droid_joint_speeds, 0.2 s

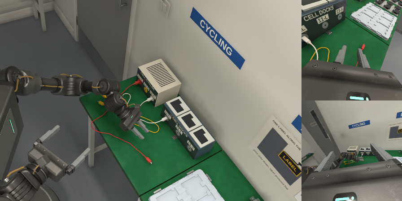R joints 110 48 -44 142 -56 -9 -31, 394 -83 553, 52 85 -7, 85 -52 -4, 110. L joints 34 34 -15 104 -63 -38 -110, 652 262 92, 74 -37 -56, -44 -90 0, 34. Torso joints 678. Base. Camera 529 -609 1486, 8 61 -79, 99 5 14

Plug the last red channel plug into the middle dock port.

[0.00, 0.00, 0.00, 0.01, 0.00, -0.01, 0.00, 0.00, 0.24, -0.32, -0.29, -0.60, 0.08, 0.44, -0.71, 0.69, 0.003, 0.000, 0.000, 0.00]
